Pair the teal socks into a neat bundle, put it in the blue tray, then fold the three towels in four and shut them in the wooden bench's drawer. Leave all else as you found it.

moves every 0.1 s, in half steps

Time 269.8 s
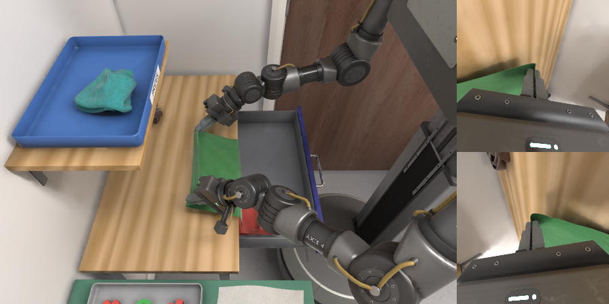C552 R465682418425562478560578517001e582638446 L464682354425562524441422519002e558626289

R460518502502504498500 L458518501498496498500
R462516500500504498500 L464516500500496498500
R464514500500504498500 L466514498500496498500
R470512501502504498500 L470512499
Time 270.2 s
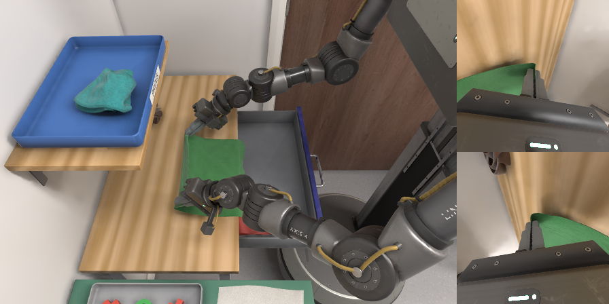C552 R457685418425564480562577516001e572636444 L456685354425563521439422517002e553625296

R476510501 L474510499500498498500
R482506502500504500500 L484506500500496498500
R488504501 L490504499
R496502500500502498500
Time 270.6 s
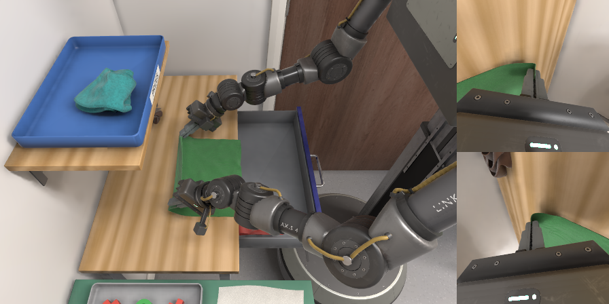C552 R452687419425564482562577515001e568634443 L452687355426564519438423517002e550624299

hold
hold
hold
R502494502 L502494500
R506488501500500502500 L506490499
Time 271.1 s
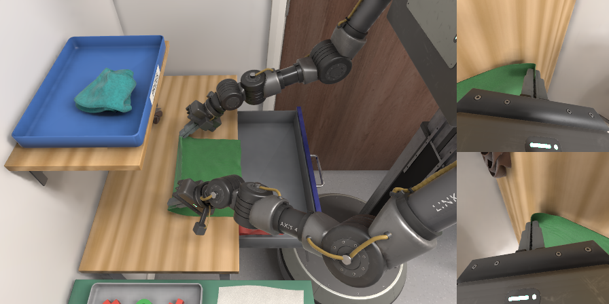C552 R452687419426565482563576514001e568634443 L451687354426564519438423517002e550624299

R512482501 L510482499
R518474500e526508497 L516476498500500502500
R520466500e530510497 L520470496
R524466499500500502500e532510500 L524466497
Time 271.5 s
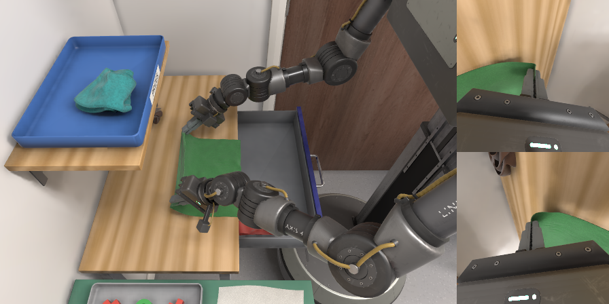C552 R456682418425564482562577515001e573636443 L454682354425563520439423517002e552624295

R528464501e534510502 L526464497
R530464503 L528466499500500502500
R532466502498502502500 L530470497
R532470500 L530474499500500502500
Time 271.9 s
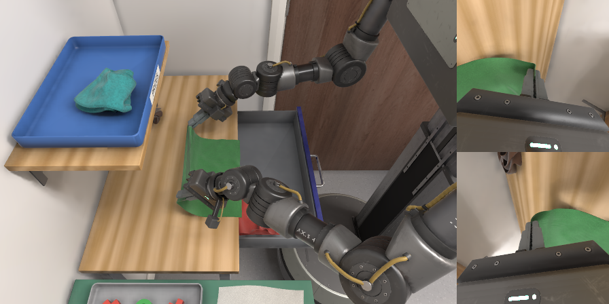C552 R461675419424563482561578515001e580638444 L460676354425563520440422517002e556625289

R532480500 L530478497
R530488501500500502500 L530486499502500502500
R532496500498500504500 L532496497502498504500e518502480
R536502502499500506500 L534504496501498506500
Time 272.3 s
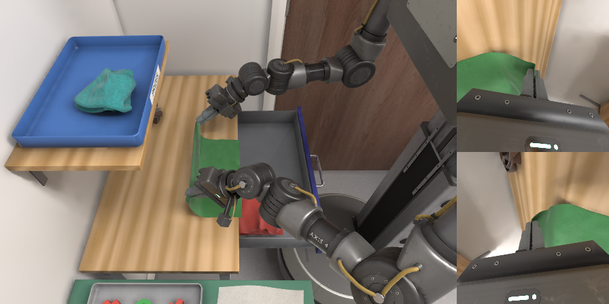C552 R469671418423561481560579514001e588639445 L467672353423561520441421516002e560625285

R540506502499500506500 L538508498501500506500
R542512501499502506500 L540510498503500508500
R542516501499502506500e552502496 L542514497503500508500
R542518501499500508500e552502498 L540516498501500508500
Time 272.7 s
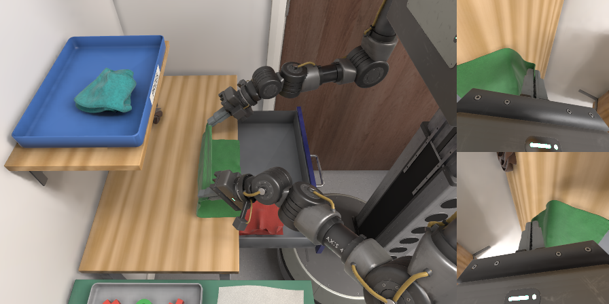C552 R477673418421558481556581513001e598640445 L474673353421557521445418515002e565627282

R540518500499500508500 L538518498501500508500
R538520502499502508500 L536518498501498508500
R534522502499502508500 L534520498503498508500
R532526502497500508500 L532526498503500508500
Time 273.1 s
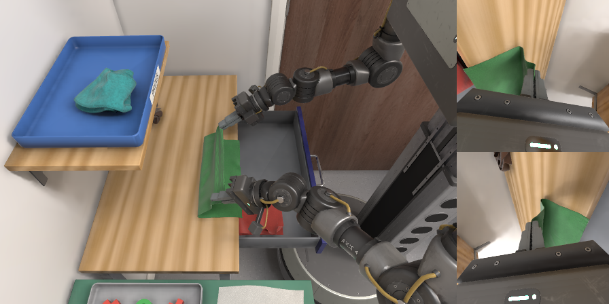C552 R485677418418553480552585512001e607640446 L482677353418553521449415514002e572629282

R532532500497500508500 L530530497503500508500
R532536500499502508500 L530534497501500510500
R530538503499502508500 L530536499501500510500
R528538503499500508500 L528536499503500508500
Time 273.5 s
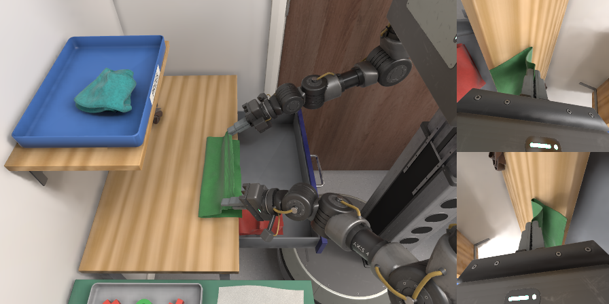C552 R492683418415548479547588511001e613640446 L489684353415547523454412513002e578632284

R527536503499500508500 L524534497503498508500
R522532502499502508500 L518530498501498508500
R514526502499502506500 L514524498501500506500
R508516503499502506500 L510516497503500506500
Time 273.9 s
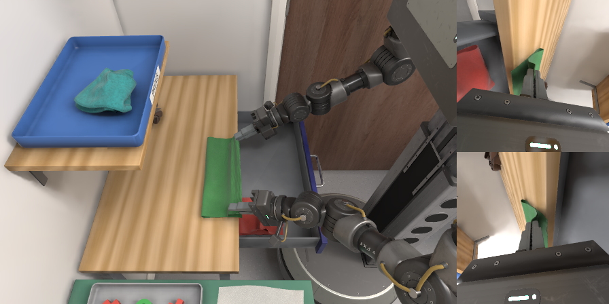C552 R498691418412542479541591510001e616639447 L494691353412542523460409511002e582634287

R504508502
hold
hold
R498500504500500500500
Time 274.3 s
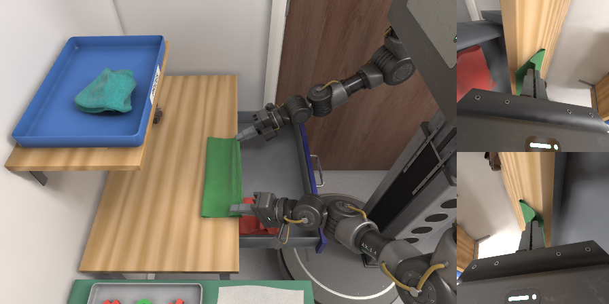C552 R498692418411541479540591509001e617639447 L494692352412540523461409510002e583634288

hold
hold
R496498502500500500510 L498498500500500500510
R496496502500500500514 L496496500500500500514
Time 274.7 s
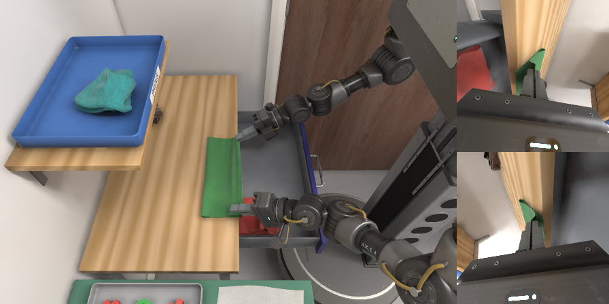C552 R498692418412541478540591509001e616639447 L494692352412540523461409510006e583634288

R494494501 L494494501
R494492499500502500521 L494492503500500500508
R496490498 L496490502
R500492498 L500490502
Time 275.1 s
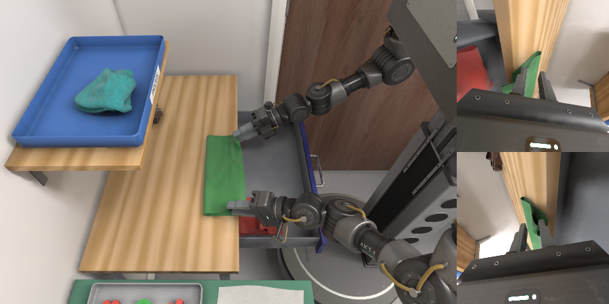C552 R497690418411541479540591509024e616639447 L493690353412541523461409510024e582634288

R508492501 L508492499
R517492504 L518494496
R529494507 L531494493
R537494508e536492502 L543494491
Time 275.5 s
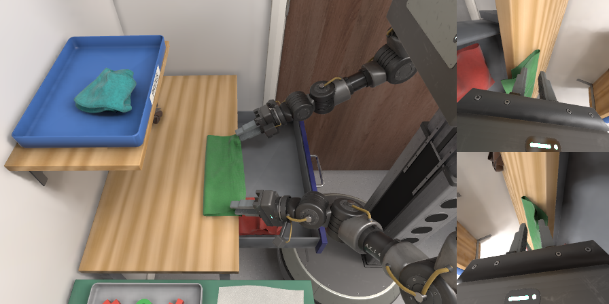C552 R501689419411541479540591509024e620639448 L497689352412541523461409510024e585634285

R535492508 L545494489
R527494507 L539494488
R514498502 L521496492
R502498500 L508498499
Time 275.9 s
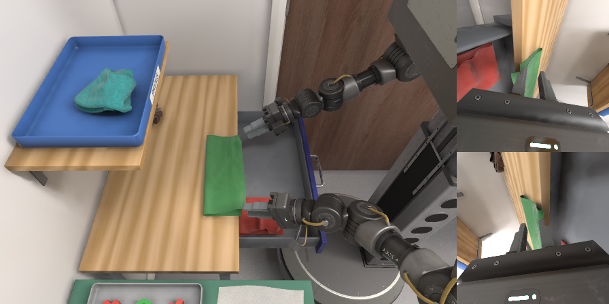C552 R506688420411541479540591509024e626637449 L505688350412541523461409510024e590633282

R498500500 L500500500
hold
hold
R502496498504496500500 L503496494506502495500
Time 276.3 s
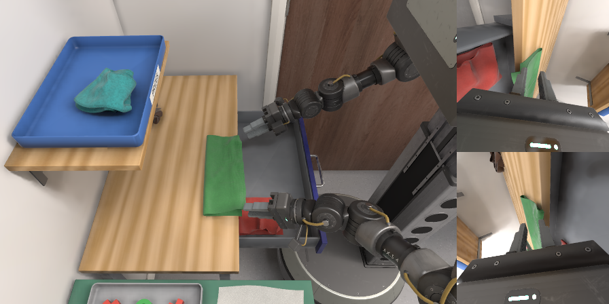C552 R506688420411541479540591509024e626637449 L505688350412540523461409510024e590633282

R501492492510492499500 L507492487513504491503
R500488486514490496500 L511488475517506488500e491472441
R500484480515488494503 L518482466519508486504
R501478474517488494500 L523478457522508483500
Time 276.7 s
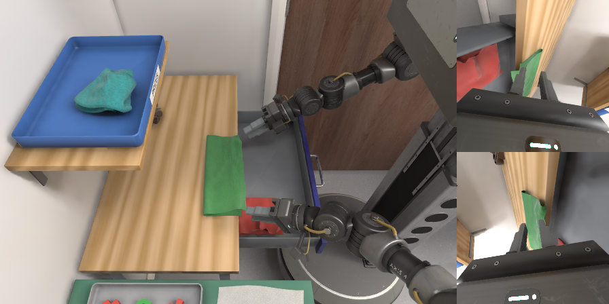C552 R506685417414545476541589520027e625637450 L507685345416545531454411502028e589628271

R501476470517486494500 L527474453524508483500
R500476468519486494500 L529470451526510483500
R500476466519486494500 L527468449526510481503
R502476462519484494500 L523468449526510481500
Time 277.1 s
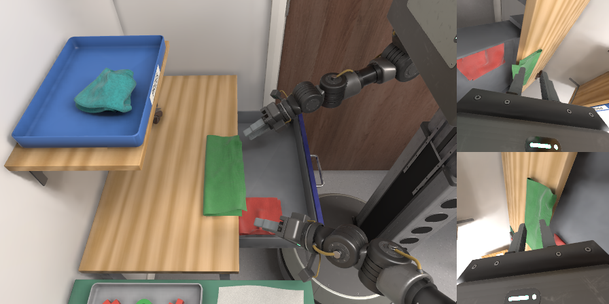C552 R506680411419552475542583536027e624638448 L513679334425548545442419490031e589615253

R502480462521484494503 L519468454526510483500
R500486464519486494500 L516468460526510483500
R498492466519486494503 L510470467524510481500
R498496464519486494500e483502470 L505470473524510481500
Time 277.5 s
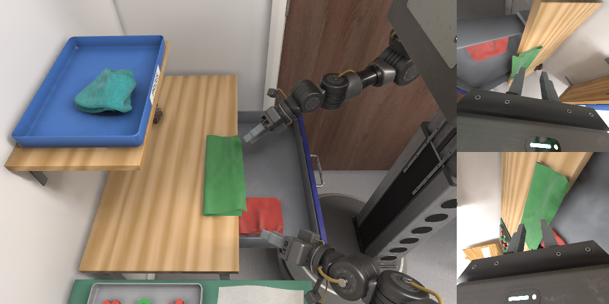C552 R507677403424560474541574553031e620639445 L517672325435548559431431480031e588602241

R498500462519486494500e480502466 L500470480524508483503
R493502456519484494500e472502465 L500470480524508483500
R489502453521484494500 L498466482526510483504
R487504451521484494503 L498464482526510481500
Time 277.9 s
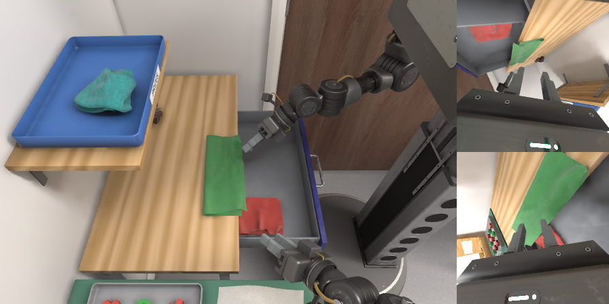C552 R505677394430567476537564568031e615639437 L517665321445544571421445473035e586593236

R485506451521484494500 L498464482526510481500
R482508448523484493500 L500462482526510483500
R480508444523484491500e422502486 L500460484526510483500
R480508442523484491500e404500503 L500462484526510481500
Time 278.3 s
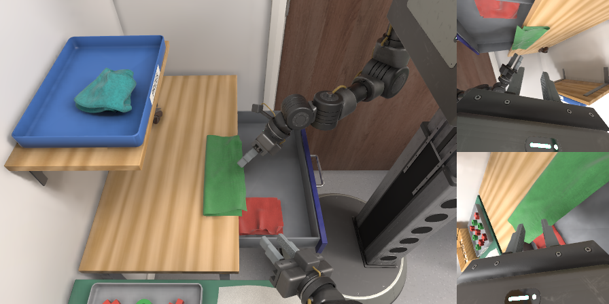C552 R502679382436574479531550581034e602639431 L517657317456536582413461470035e585587233

R478510446523484491503e400494505 L498464486526510481504
R476508446521482494500e408488490 L499466488526510483500
R478508450519484494500e416484487 L499470490523508485500
R488504465513490494500e432486503 L501480494513506491500
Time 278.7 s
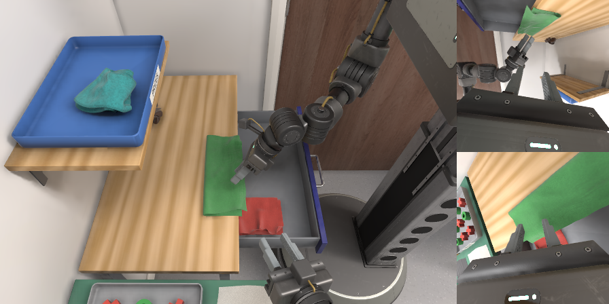C552 R497681371442580485523534591037e582637431 L517650315465525591407479470039e584585232

Re450492526
R500500502e464496538 L502498502502500500500
R498500500500498500500e464494534 L500498502502500500500
R490502481508494497500e456486503 L500490498509502493500
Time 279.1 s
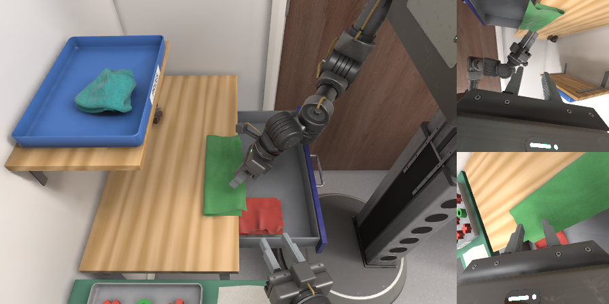C552 R496681369443581486522531592037e573635437 L517649314467523591406481471039e584585232

R484506462513488494500e455480473 L499482494515506488500
R488504467511490495500e467484475 L499486492511504493500
R497502488e478490500
R500500498502498500503e481494510 L502496502502500498503
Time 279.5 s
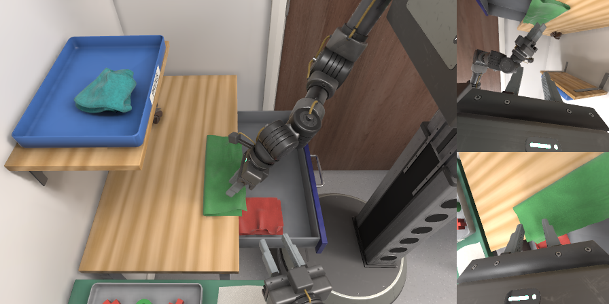C552 R494682363446584489517523596037e565632434 L516647313470518594405488472039e583585232

R493502487506494499500e478488486 L502490502508504495500
R487506469511490495500e476482460 L500488498513506491500
R489504471510492495500e473482473 L497492494
R494502487e474488501
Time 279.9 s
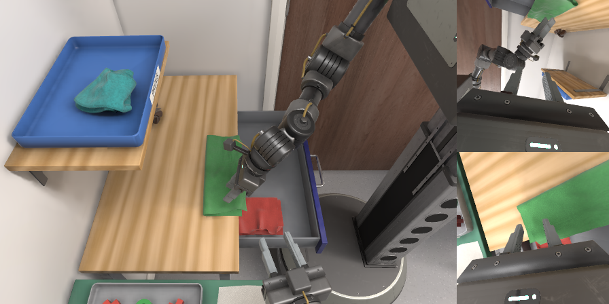C552 R492683359448585492512517598040e560629429 L517645313473513595404495474042e582586232

Re475492515 L500498500502500500500
R500498502500498500500e477490511
R495500490508494497500e475484489 L502496504506502495500
R489506475513490494500e478478462 L500496498509504493500
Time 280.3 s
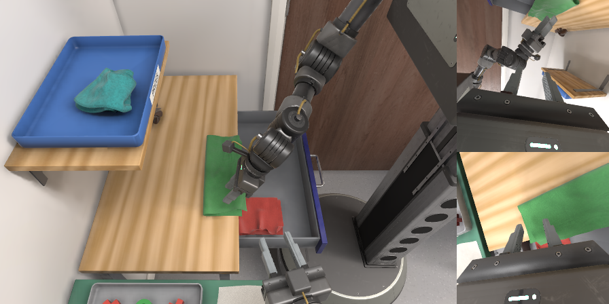C552 R491683359449586493511514598040e555626431 L517644313474512596403497474042e582586233

R486506465515488494500e482476450 L500498496508502495500
R489504473514490496500 L500500496504500498500
R494500487508494497500
Re487490493
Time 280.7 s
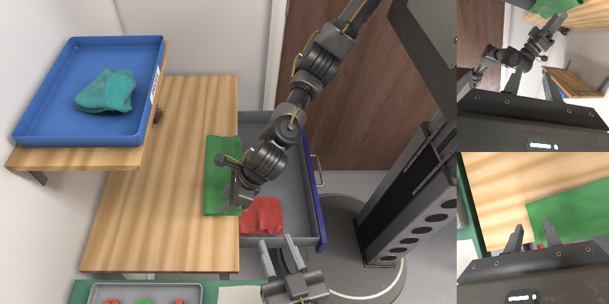C552 R489684353452588498504505600040e551622422 L517644312475509596403500475042e582587233

R500500502502498500503
R496500498506496499500
R497502492508494497500
hold
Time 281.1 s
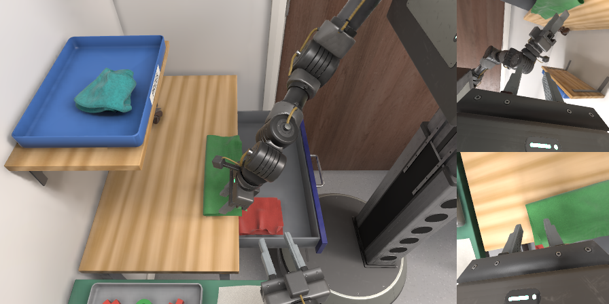C552 R488684353453588499502502600043e549620420 L517644312475509596403500475042e582587233

hold
R500498502500500500500
hold
hold
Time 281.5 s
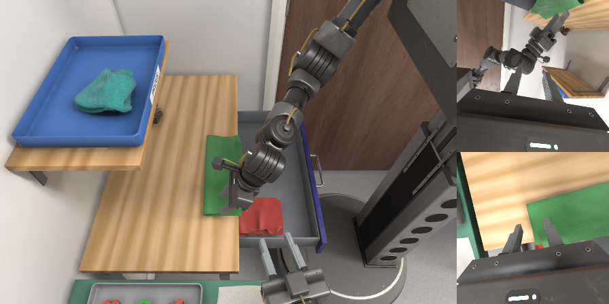C552 R488684352453588500501501600043e549620420 L517644312475509596403500475042e582587233

L500500500
hold
hold
hold
